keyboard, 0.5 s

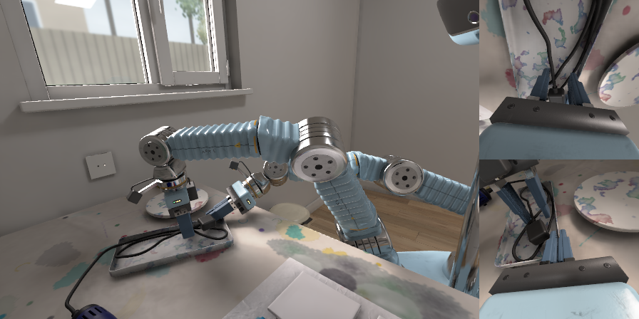R -102 326 566, -86 45 -24, -27 0 96, 6. L -158 316 504, 8 99 13, -30 -10 95, 38. Camera 348, -2 28 96, 100 7 0

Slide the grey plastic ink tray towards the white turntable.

L> a3 r39 s15 k4 j10 x4
